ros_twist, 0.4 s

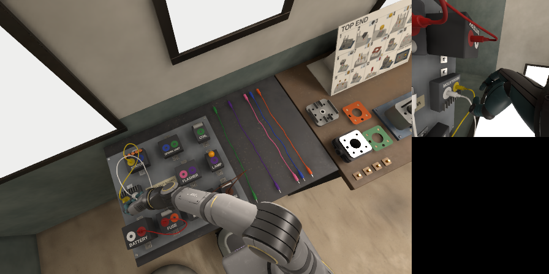R 488 369 126, 66 28 -69, -31 95 9, 10, tips 15 24 91, 14 55 92, 6 37 62. Base. Camera 282 130 901, 35 -11 -93, -45 -89 -6

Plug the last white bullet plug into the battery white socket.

twist: {linear: {x: 0.061, y: -0.043, z: 0.004}, angular: {x: -0.08, y: 0.95, z: -0.42}}
gripper: {position: 0.009}
thumb: {thumb_x: 0.000, thumb_y: 0.000, thumb_z: 0.000}
index: {index_x: 0.000, index_y: 0.000, index_z: 0.000}
middle: {middle_x: 0.000, middle_y: 0.000, middle_z: 0.000}
cmd_vel: {linear: {x: 0.000, y: 0.000}, angular: {z: 0.000}}
